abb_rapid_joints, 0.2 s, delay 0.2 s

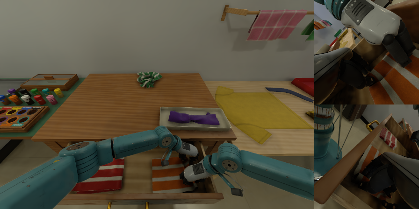R joints 43 54 -70 121 65 -55 -33, 327 -152 721, 0 -11 -99, 0 99 -11, 21, tips 15 29 124, 21 65 125, 4 65 125. L joints 61 3 -83 73 72 -42 -31, 419 -152 723, 0 -13 -99, 0 99 -13, 18, tips 15 -31 124, 21 -64 126, 4 -63 125. Torso joints 246. Base. Head 0 42. Camera 177 0 1307, 74 0 -67, 0 -100 0
T_ROB_R: MoveAbsJ [43.3,54.2,-69.8,120.5,65.1,-55.1,-32.6], vmax, fine, tool0;
T_ROB_R: g_MoveTo 20.8;
T_ROB_R: Set_thumb [14.9,29.3,124.4];
T_ROB_R: Set_index [20.9,64.8,125.0];
T_ROB_R: Set_middle [4.2,65.4,125.2];
T_ROB_L: MoveAbsJ [60.9,2.8,-82.9,72.8,72.0,-42.1,-30.6], vmax, fine, tool0;
T_ROB_L: g_MoveTo 17.8;
T_ROB_L: Set_thumb [14.9,-30.9,124.1];
T_ROB_L: Set_index [21.0,-64.1,125.6];
T_ROB_L: Set_middle [4.5,-63.3,125.2];
Set_torso [246.4];
Set_base [0.0,0.0,0.0];
Set_head [0.1,42.1];

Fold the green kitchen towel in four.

T_ROB_R: MoveAbsJ [43.8,54.0,-69.9,121.0,64.4,-56.4,-31.5], vmax, fine, tool0;
T_ROB_R: g_MoveTo 20.3;
T_ROB_R: Set_thumb [15.0,28.9,124.7];
T_ROB_R: Set_index [21.0,63.9,125.0];
T_ROB_R: Set_middle [4.2,64.9,125.2];
T_ROB_L: MoveAbsJ [60.7,3.0,-82.4,73.0,73.0,-41.6,-31.6], vmax, fine, tool0;
T_ROB_L: g_MoveTo 16.5;
T_ROB_L: Set_thumb [14.9,-30.5,124.4];
T_ROB_L: Set_index [21.2,-63.2,125.2];
T_ROB_L: Set_middle [3.9,-63.1,125.1];
